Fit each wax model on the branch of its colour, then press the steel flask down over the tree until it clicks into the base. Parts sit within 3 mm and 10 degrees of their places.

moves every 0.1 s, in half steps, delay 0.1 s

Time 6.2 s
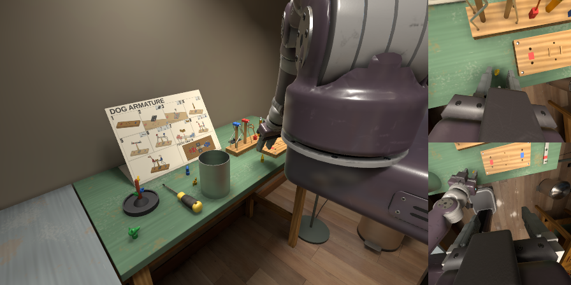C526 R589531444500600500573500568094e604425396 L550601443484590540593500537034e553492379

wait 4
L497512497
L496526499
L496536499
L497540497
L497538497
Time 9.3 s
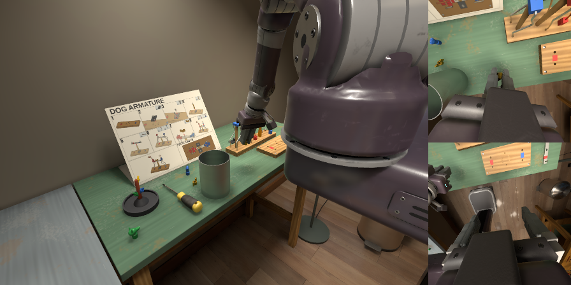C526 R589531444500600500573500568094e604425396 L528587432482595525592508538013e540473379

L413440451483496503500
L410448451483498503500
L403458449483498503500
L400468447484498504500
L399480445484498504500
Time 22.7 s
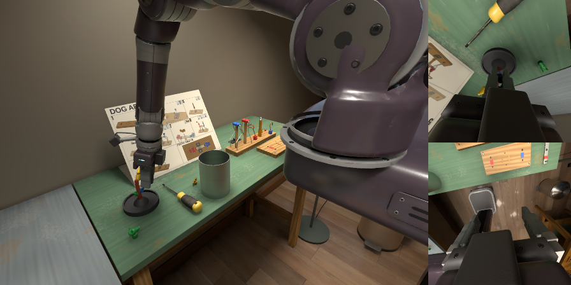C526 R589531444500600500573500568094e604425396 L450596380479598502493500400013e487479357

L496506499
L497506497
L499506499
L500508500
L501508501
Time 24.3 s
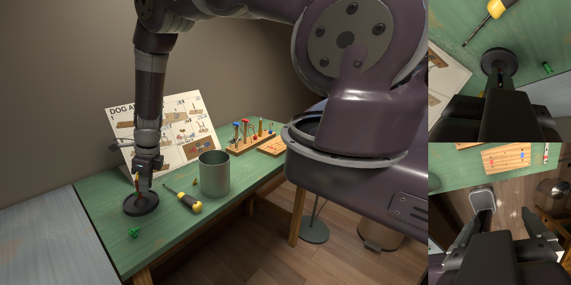C526 R589531444500600500573500568094e604425396 L448601380479598502493501400015e485483357

hold
L504494499
L513484499
L523472497500498500500
L530460493504492496500
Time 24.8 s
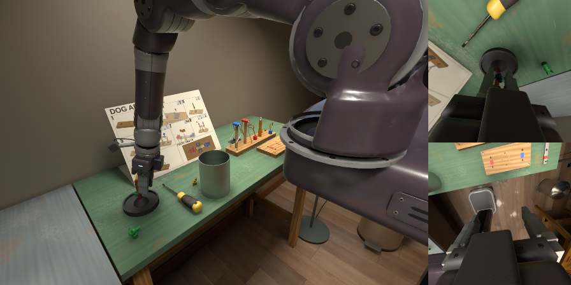C526 R589531444500600500573500568094e604425396 L449600380479598502493501400026e486482357

L534458489507484490500
L524464479510476487500
L512476466510472485508
L500488458512470483500
L493496456512470483500
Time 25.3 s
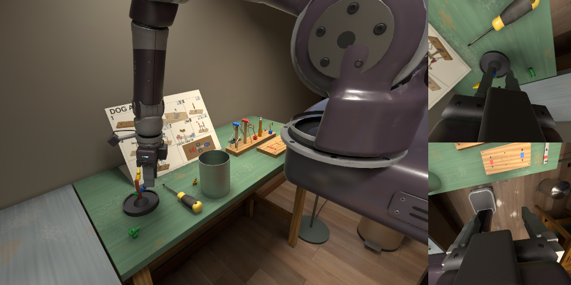C526 R589531444500600500573500568094e604425396 L455591376486599506509507401034e486471354

L492502457510470482500
L491508459510468482500
L492512460510468482500
L491514462509470480500
L491516462506470480500
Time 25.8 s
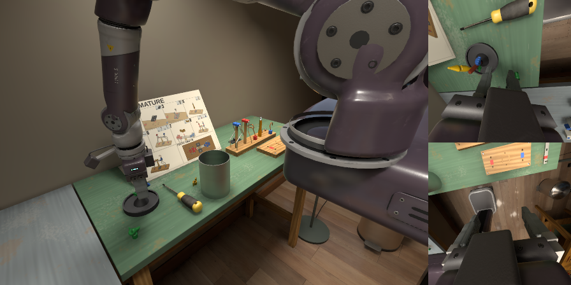C526 R589531444500600500573500568094e604425396 L452592365500599513539512409034e479472343

R501498499 L493518462506470480500
L493518462506470480500
L492520463504472482500
L492520466502472482500
L495518469502474482500
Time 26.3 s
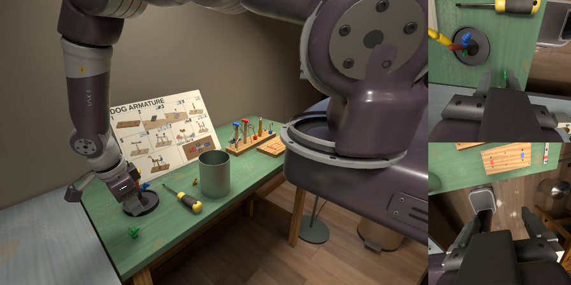C526 R589531443500600500573500568094e604425396 L450598356514597521564507424034e471479333

L497512477502482487500
L499508487501490493500
L501504493501494496500
hold
L500498497
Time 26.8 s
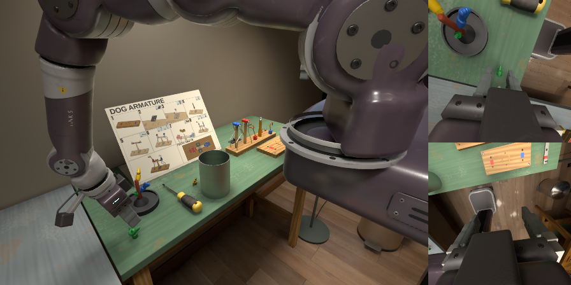C526 R588531443500600500573500568094e604425396 L448601351521595525576500435034e468485328

hold
hold
hold
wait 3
L504512499499498499500
L507526499499496499500
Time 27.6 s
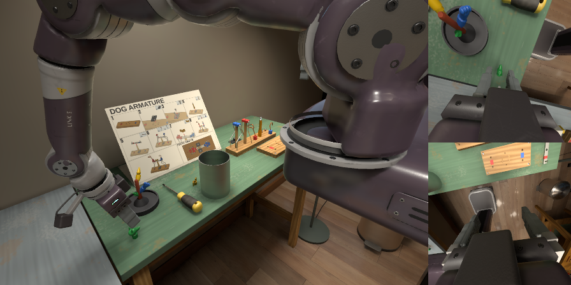C526 R588531443500600500573500568094e604425396 L448601350521595525576500435034e468485328

L507536499
L504538499501498501500
L504536499
L504528499
L503518500
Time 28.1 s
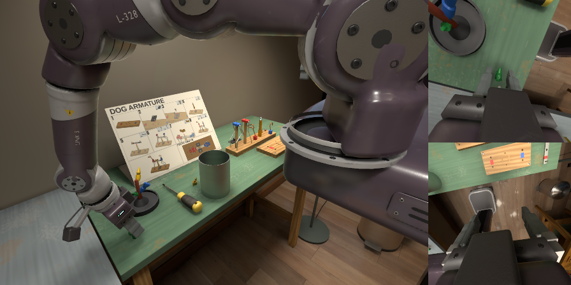C526 R588531443500600500573500568094e604425396 L449611350521595525577500437034e467494328

L501512499
hold
hold
hold
L501498501500500500466
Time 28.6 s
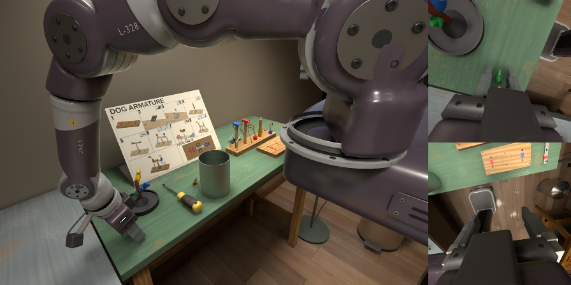C526 R588531443500600500573500568094e604425396 L449614350521595525577500437034e467497328

hold
L501498499
hold
hold
hold
L503488500499496499500
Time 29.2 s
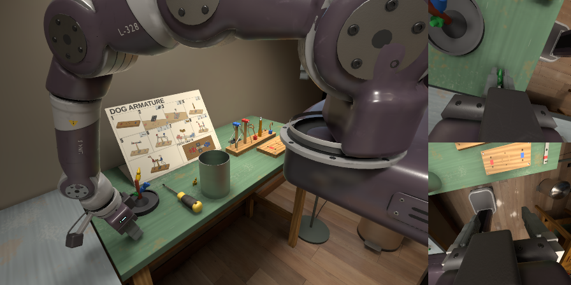C526 R588531443500600500573500568094e604425396 L449614350521595525577500437014e467497328

L501480499497490497500
L501480499496480496500
L501484501494472494500
L500486503494468491500
L500486503494466491500
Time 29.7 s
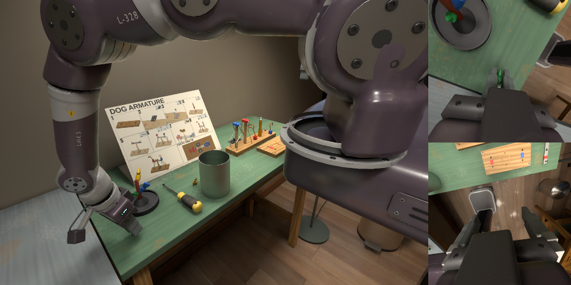C526 R589531443500600500573500568094e604425396 L449610350520595525587495451014e467493328

L499486504494464491500
L499486507494464491500
L499488507493464490500
L497488508493464490500
L498490510494466491500
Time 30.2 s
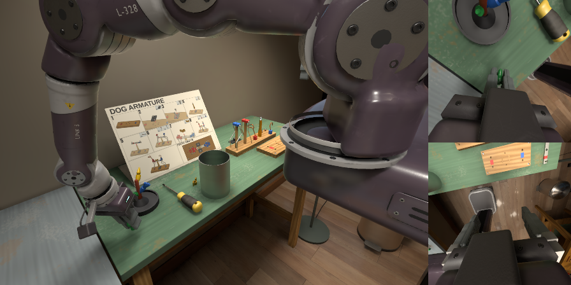C526 R589531443500600500573500568094e604425396 L448607352520595526597484483014e467490329

L498490510494466491500
L497490508494464491500
L496490510494464491500
L496490510494464491500
L496490510494464491500
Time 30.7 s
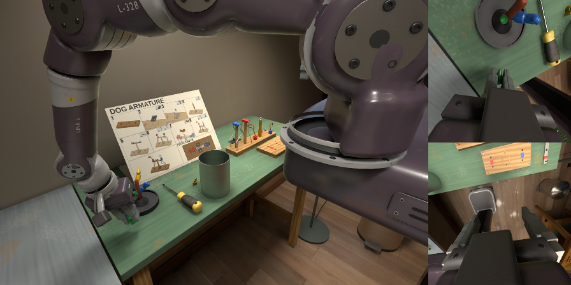C526 R589531443500600500573500568094e604425396 L447605355518595527596477517014e467489330

L496492510494464491500
L497492511493466490500
L497492511494466489500
L497492511496464490500
L496494510494464491500
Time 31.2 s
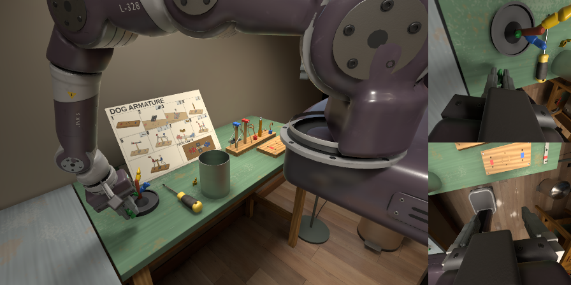C526 R588531443500600500573500568094e604425396 L445603358518594527582470549014e468488332

L496494510494464491500
L496494510494464491500
L494492511494464491500
L494494511496466490500
L497494511496466490500
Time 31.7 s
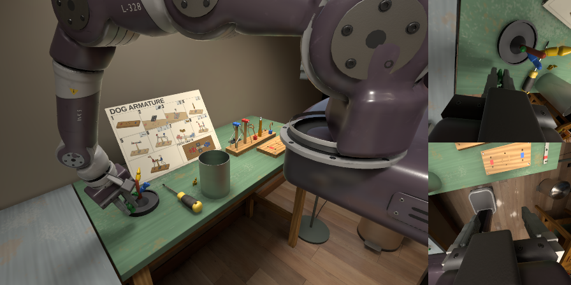C526 R589531443500600500573500568094e604425396 L444602361517595528558468575014e468488333

L497494511496464490500
L497494511494464491500
L497494511494464491500
L497494511496464490500
L496496510496464490500
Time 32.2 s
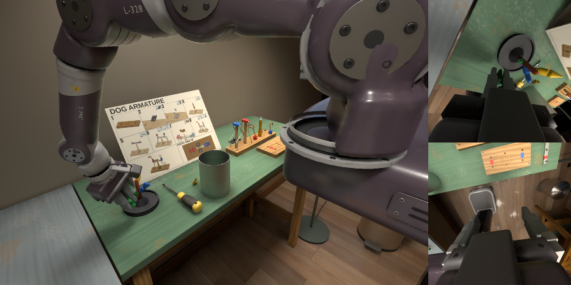C526 R589531443500600500573500568094e604425396 L442601364516595528527468591014e468488335

L494496511496464490500
L494494511496466490500
L494494511496466490500
L497496511496464490500
L497496511496464490500
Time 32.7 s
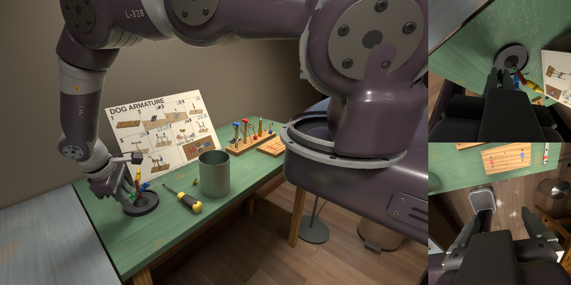C526 R588531443500600500573500568094e604425396 L440600368516594529492472596014e469488336

L496494513496464490500
L494494511496464490500
L494494511496464490500
L496496510496466490500
L497496511496466490500
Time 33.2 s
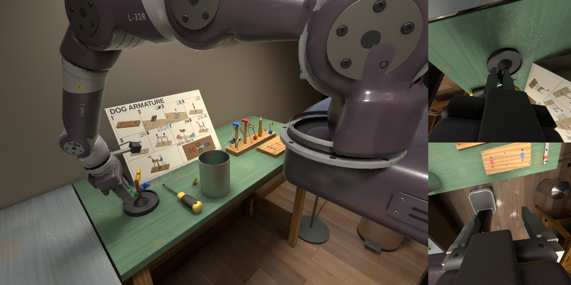C526 R589531443500600500573500568094e604425396 L439599371514594530458478588014e469489338

L497496511496464490500
L496494510496466490500
L496494510497470491500
L497496508497478494500
L499498504499486496500
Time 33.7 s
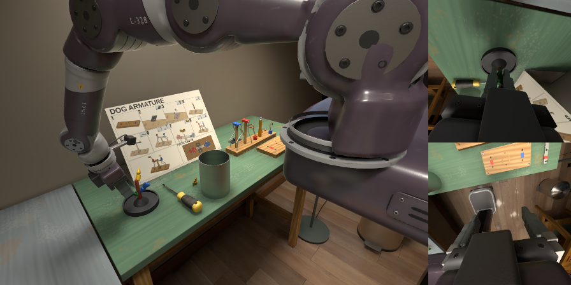C526 R589531443500600500573500568094e604425396 L437599374514594531432487572014e469490339

L501498501499492499500
L501498499500496500500
L501498499500498500500
hold
hold
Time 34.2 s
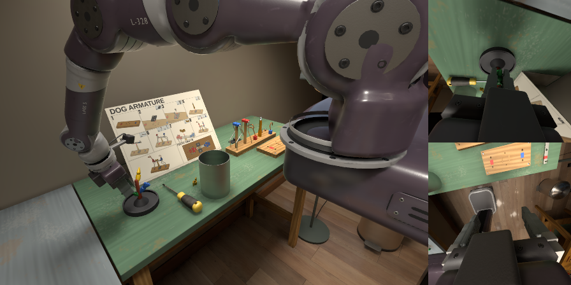C526 R589531443500600500573500568094e604425396 L437599375513594531428488568014e469490339

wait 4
L504500501
L507504504
L507506504
L504508501
L503508500
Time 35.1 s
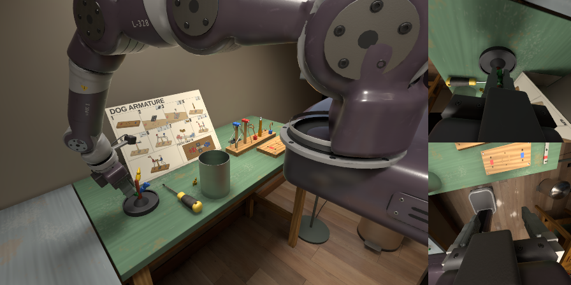C526 R589531444500600500573500568094e604425396 L438600376513594530428488568014e470491340

L501508499
L503506500
L506504503
L507508507
L507508507
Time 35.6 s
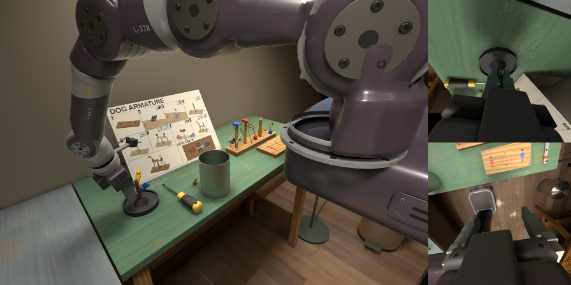C526 R589531443500600500573500568094e604425396 L438602376513594531428488568014e470493341

hold
L503500500
hold
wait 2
L503500500500500500512
hold
